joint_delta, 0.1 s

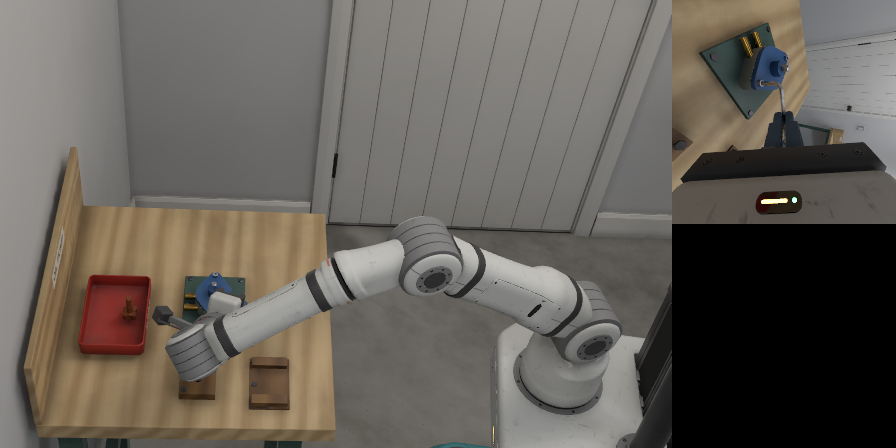R joints -22 49 68 -48 101 -138, 647 59 78, -17 -85 -50, -11 -48 87, 4. Torso joints 374. Camera 493 1197 1427, 1 -71 -70, -99 -10 9

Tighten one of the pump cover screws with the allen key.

R500500500501501499496
